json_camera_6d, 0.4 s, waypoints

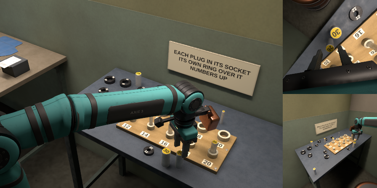R 138 192 1040, 0 82 58, -36 -54 76, 45. Camera 830, 0 -82 -58
{"arm": {"position": [0.138, 0.192, 1.040], "rotation": [-0.931, 0.210, -0.297, -0.364, -0.539, 0.760], "gripper": 0.045}}

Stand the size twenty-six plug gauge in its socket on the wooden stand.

{"arm": {"position": [0.137, 0.223, 1.062], "rotation": [-0.935, 0.205, -0.291, -0.356, -0.540, 0.762], "gripper": 0.040}}
